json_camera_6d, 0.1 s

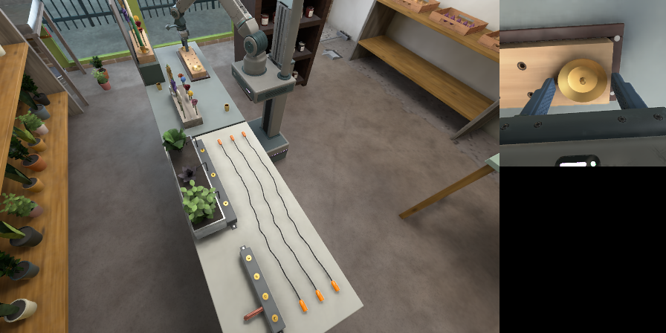R -476 -884 1540, -3 55 84, -46 -75 48, 78. Base. Camera 873, 4 -55 -83
{"arm": {"position": [-0.476, -0.884, 1.540], "rotation": [-0.889, 0.370, -0.272, -0.458, -0.751, 0.476], "gripper": 0.078}, "base": [0.000, 0.000, 0.000]}

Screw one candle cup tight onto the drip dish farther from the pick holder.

{"arm": {"position": [-0.477, -0.884, 1.517], "rotation": [-0.889, 0.369, -0.272, -0.458, -0.751, 0.476], "gripper": 0.078}, "base": [0.000, 0.000, 0.000]}
